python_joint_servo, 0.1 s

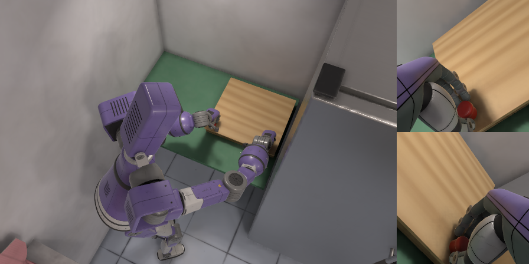R joints 86 4 -99 45 71 -31 -4, 633 41 87, 21 -16 -97, 62 79 0, 26, tips 15 25 124, 24 64 125, 6 68 125, -10 43 57. L joints 18 18 -14 116 -12 -95 56, 425 250 89, 1 -1 -100, -74 -68 0, 26, tips 14 -27 124, 24 -69 125, 6 -67 125, -10 -42 57. Torso joints 510. Base. Camera 60 -591 1687, 15 45 -88, 94 -35 -2
right.servo_j([1.498, 0.065, -1.731, 0.782, 1.238, -0.547, -0.078])
right.gripper.move(0.026)
right.move_thumb(0.015, 0.025, 0.124)
right.move_index(0.024, 0.064, 0.125)
right.move_middle(0.006, 0.068, 0.125)
right.move_ring(-0.010, 0.043, 0.057)
left.servo_j([0.322, 0.321, -0.238, 2.031, -0.208, -1.665, 0.974])
left.gripper.move(0.026)
left.move_thumb(0.014, -0.027, 0.124)
left.move_index(0.024, -0.069, 0.125)
left.move_middle(0.006, -0.067, 0.125)
left.move_ring(-0.010, -0.042, 0.057)
torso.move(0.510)
base.move(0.000, 0.000, 0.000)

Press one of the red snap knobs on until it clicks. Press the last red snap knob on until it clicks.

right.servo_j([1.522, 0.063, -1.717, 0.789, 1.249, -0.576, -0.085])
right.gripper.move(0.031)
right.move_thumb(0.015, 0.023, 0.124)
right.move_index(0.024, 0.070, 0.125)
right.move_middle(0.007, 0.070, 0.126)
right.move_ring(-0.010, 0.040, 0.064)
left.servo_j([0.350, 0.326, -0.222, 2.053, -0.189, -1.707, 0.948])
left.gripper.move(0.030)
left.move_thumb(0.015, -0.025, 0.124)
left.move_index(0.024, -0.070, 0.125)
left.move_middle(0.006, -0.069, 0.125)
left.move_ring(-0.010, -0.041, 0.063)
